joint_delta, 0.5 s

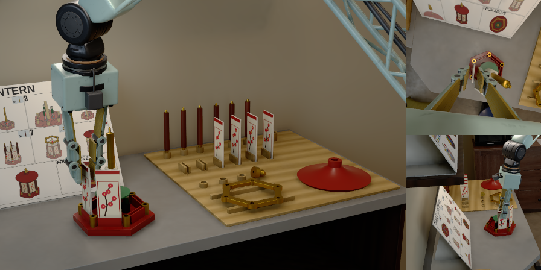R joints -35 38 87 -6 47 35, 776 485 139, 16 1 -99, 7 -100 0, 26. Torso joints 13. Camera -580 852 675, 86 -41 -31, -44 -90 0

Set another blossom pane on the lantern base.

R504484460506555488500
